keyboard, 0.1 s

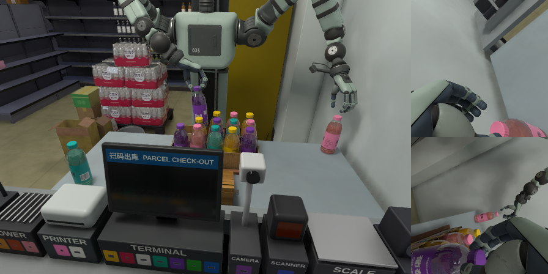R -32 272 853, 19 94 -27, 96 -12 25, 18, tips 13 25 104, 18 54 105, 3 57 106, -10 50 102. L 492 325 799, 0 100 0, -27 0 96, 35, tips 13 -15 104, 18 -63 105, 3 -64 105, -11 -64 103. Base. Camera 468, 0 49 87, 100 0 0

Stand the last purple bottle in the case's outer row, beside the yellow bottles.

R> x15 L> d2
